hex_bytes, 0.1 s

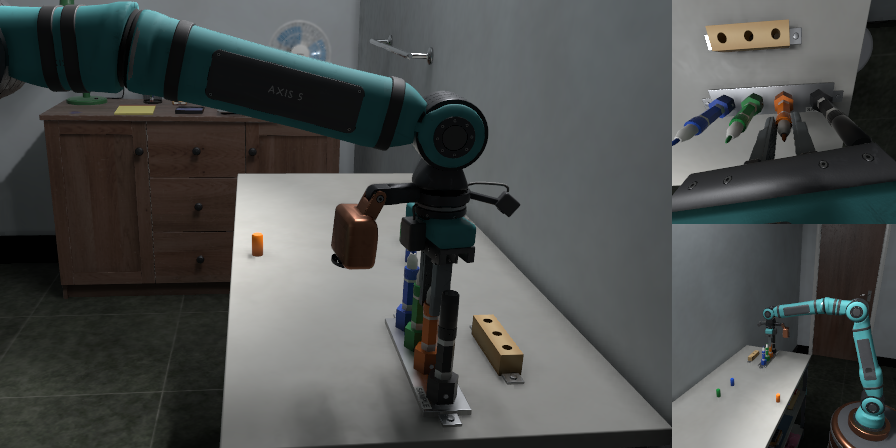R 137 372 806, 0 100 0, 28 0 -96, 22. Camera 478, 1 32 95, 100 -3 0

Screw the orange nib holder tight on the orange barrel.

8008008008067FC803AA5
